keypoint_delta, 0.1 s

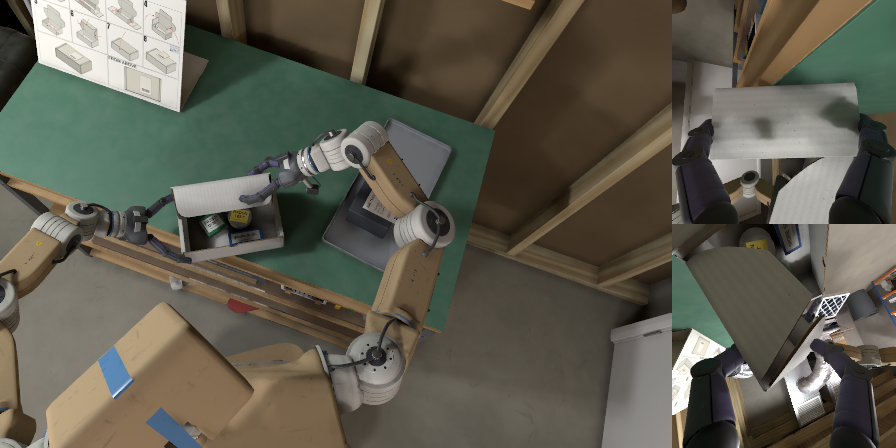R -98 1041 492, -81 57 -10, -12 -34 -93, 60, tips 0 -37 146, 0 39 146. L -257 1188 439, 83 53 17, -20 0 98, 126, tips 0 85 138, 0 -84 139. Base. Camera 1230, 9 93 36, 100 -9 0

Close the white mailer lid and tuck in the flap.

R489502486518516499527538502t500500500i500497500 L500500500500500500500501500t500477508i500532510 B500500500
